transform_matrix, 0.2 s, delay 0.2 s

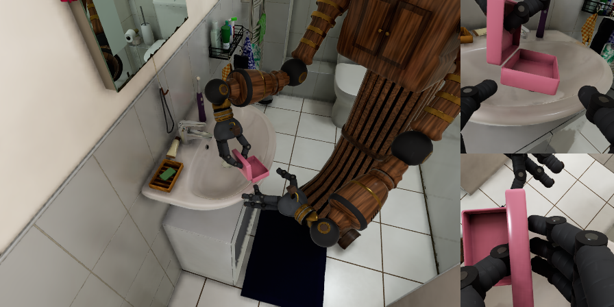R 649 -57 129, 12 60 -79, 99 -12 5, 0, tips 0 -18 144, 23 -1 145, 0 -1 145, -23 -2 144. L 588 35 87, 0 -99 -11, -99 -1 12, 78, tips 0 50 145, 23 -102 130, 0 -46 147, -23 -102 130. Camera 970 404 818, -36 -55 -75, -82 57 -3
right matrix: 0.064 0.991 0.116 0.649 0.791 -0.121 0.599 -0.057 0.608 0.053 -0.792 0.129; gripper: 0.000; thumb: 0.000 -0.018 0.144; index: 0.023 -0.001 0.145; middle: 0.000 -0.001 0.145; ring: -0.023 -0.002 0.144
left matrix: 0.117 -0.993 -0.004 0.588 -0.105 -0.008 -0.994 0.035 0.988 0.117 -0.105 0.087; gripper: 0.078; thumb: 0.000 0.050 0.145; index: 0.023 -0.102 0.130; middle: 0.000 -0.046 0.147; ring: -0.023 -0.102 0.130

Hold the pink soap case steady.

right matrix: 0.052 0.999 -0.004 0.648 0.807 -0.040 0.590 -0.057 0.589 -0.034 -0.808 0.130; thumb: 0.000 -0.004 0.138; index: 0.023 -0.007 0.142; middle: 0.000 -0.009 0.141; ring: -0.023 -0.010 0.140
left matrix: 0.101 -0.995 -0.018 0.587 -0.081 0.010 -0.997 0.018 0.992 0.102 -0.079 0.084; gripper: 0.082; thumb: 0.000 0.051 0.145; index: 0.023 -0.103 0.129; middle: 0.000 -0.049 0.147; ring: -0.023 -0.103 0.129
